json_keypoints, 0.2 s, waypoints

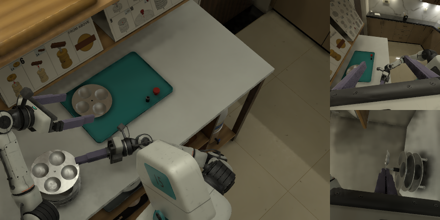R 503 -32 915, 49 87 2, 1 2 -100, 2. L 497 -48 1279, -20 -84 -50, -96 7 27, 128. Base. Camera -86 406 2466, 27 -45 -85, -77 -63 10
{"right": {"points": [444.7, -136.6, 912.6, 503.0, -32.0, 926.0, 503.3, -31.6, 904.5]}, "left": {"points": [521.4, 52.6, 1339.9, 425.7, -42.6, 1299.0, 568.0, -53.5, 1259.7]}, "base": [0.0, 0.0, 0.000]}

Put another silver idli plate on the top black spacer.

{"right": {"points": [444.9, -136.7, 899.5, 503.0, -32.0, 912.7, 503.3, -31.6, 892.7]}, "left": {"points": [520.9, 52.6, 1340.1, 425.3, -42.6, 1299.2, 567.6, -53.6, 1259.9]}}
